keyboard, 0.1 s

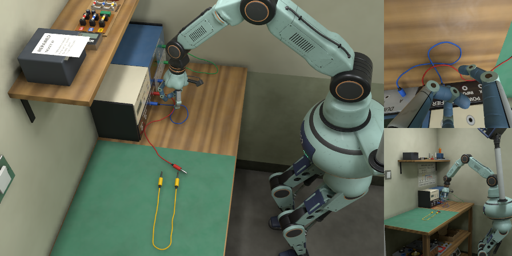R -97 1126 1127, -13 99 -4, -69 -12 -71, 46, tips 0 29 102, 28 16 146, -28 16 147. Base. Camera 1211, -2 75 66, 100 2 0

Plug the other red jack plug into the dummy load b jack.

> d2 s12 q6 l1
